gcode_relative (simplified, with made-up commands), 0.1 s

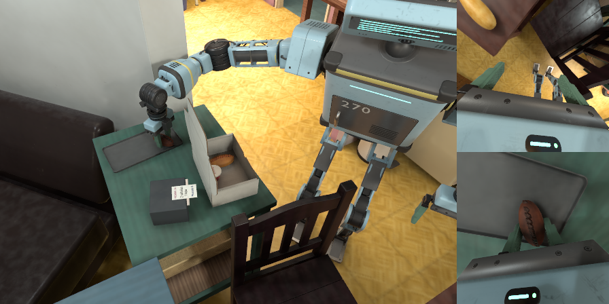R 410 -647 16, 0 2 -100, -100 1 0, 43. L 435 249 169, 0 0 -100, 0 -100 0, 110. Base. Camera 1035 -4 856, -60 -34 -72, -50 87 0

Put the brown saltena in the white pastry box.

T1 G91 G1 X0.6 Y-1.1 Z8.5 A-0.1 B0.0 C0.2 S41.9
